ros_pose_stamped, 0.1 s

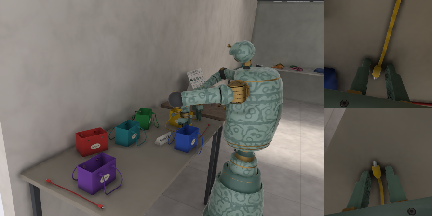R 422 -248 13, -11 -11 -99, -70 71 0, 26. L 382 98 13, -16 2 -99, -11 -99 0, 26. Base. Camera -164 1529 688, 44 -84 -31, -88 -48 6
right_pose: {position: {x: 0.4219, y: -0.2476, z: 0.0134}, orientation: {x: 0.378, y: -0.922, z: 0.030, w: 0.074}}
right_gripper: {position: 0.0256}
left_pose: {position: {x: 0.3825, y: 0.0982, z: 0.0134}, orientation: {x: -0.996, y: 0.053, z: 0.078, w: 0.006}}
left_gripper: {position: 0.0255}
base: {forward: 0.0000, left: 0.0000, turn_left: 0.000}

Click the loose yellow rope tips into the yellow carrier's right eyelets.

right_pose: {position: {x: 0.4214, y: -0.2480, z: 0.0103}, orientation: {x: 0.378, y: -0.922, z: 0.030, w: 0.078}}
right_gripper: {position: 0.0000}
left_pose: {position: {x: 0.3820, y: 0.0976, z: 0.0113}, orientation: {x: -0.995, y: 0.052, z: 0.081, w: 0.010}}
left_gripper: {position: 0.0000}
base: {forward: -0.0001, left: -0.0001, turn_left: 0.000}
